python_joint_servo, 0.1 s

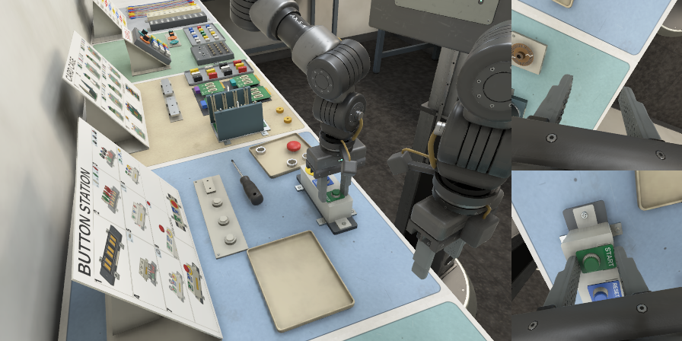R joints 83 -5 -111 93 -69 -8 115, 420 22 71, 0 1 -100, 96 -29 0, 41. L joints 101 40 -117 110 -69 1 -117, 486 292 171, 0 0 -100, -100 10 0, 56. Torso joints 861. Base. Camera 862 434 617, -41 -67 -62, -82 57 -8
right.servo_j([1.452, -0.091, -1.941, 1.618, -1.210, -0.137, 1.999])
right.gripper.move(0.041)
left.servo_j([1.761, 0.696, -2.036, 1.923, -1.199, 0.024, -2.041])
left.gripper.move(0.056)
torso.move(0.861)
base.move(0.000, 0.000, 0.000)

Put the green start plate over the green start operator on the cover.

right.servo_j([1.451, -0.092, -1.942, 1.617, -1.210, -0.139, 1.999])
right.gripper.move(0.054)
